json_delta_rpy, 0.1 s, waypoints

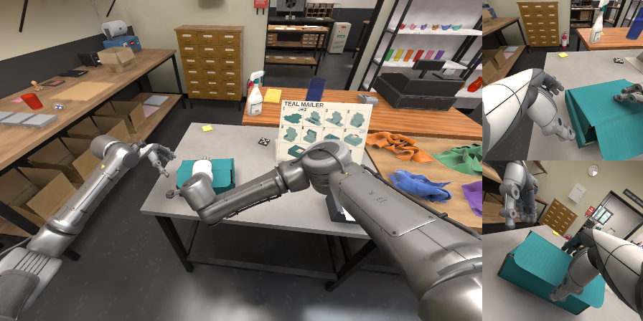R 631 185 111, 40 8 -91, 91 9 40, 93, tips 10 -3 134, 25 107 135, 7 107 135, -11 107 131. L 679 328 129, 3 -53 -85, -98 -17 7, 90, tips 10 2 134, 24 -104 135, 6 -104 135, -11 -104 132. Base. Head 3 42. Camera 138 8 665, 74 4 -68, 5 -100 0

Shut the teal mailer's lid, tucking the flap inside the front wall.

{"right": {"position": {"x": -13.7, "y": -1.3, "z": -15.3}, "rotation": {"roll": -1.0, "pitch": -0.9, "yaw": -0.3}, "grip": 0.88, "thumb": {"thumb_x": 0.0, "thumb_y": -1.0, "thumb_z": 0.0}, "index": {"index_x": -0.1, "index_y": -1.0, "index_z": 0.2}, "middle": {"middle_x": 0.0, "middle_y": -3.0, "middle_z": 0.0}, "ring": {"ring_x": -0.7, "ring_y": 1.0, "ring_z": 0.7}}, "left": {"position": {"x": 1.0, "y": -0.5, "z": -1.3}, "rotation": {"roll": 0.0, "pitch": 0.1, "yaw": 0.0}, "thumb": {"thumb_x": -0.1, "thumb_y": -0.2, "thumb_z": -0.1}, "index": {"index_x": 0.4, "index_y": 0.1, "index_z": -0.1}, "middle": {"middle_x": 0.0, "middle_y": 1.2, "middle_z": 0.0}, "ring": {"ring_x": 0.1, "ring_y": 1.3, "ring_z": -0.1}}, "base": {"forward": -0.1, "left": 0.2, "turn_left": 0.0}, "head": {"pan": 0.2, "tilt": -0.1}}
